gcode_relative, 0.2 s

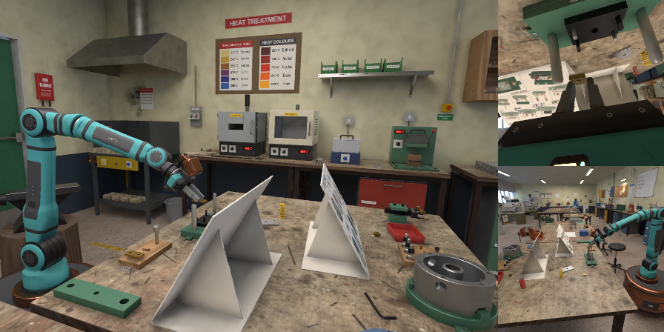R 808 -168 139, 74 -28 -61, 35 94 -1, 23. Base. Camera 996 -1228 445, 0 99 -17, 100 0 2

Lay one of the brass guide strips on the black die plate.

G91 G1 X1.8 Y1.6 Z-26.0 A0.0 B0.0 C0.0 S0.0
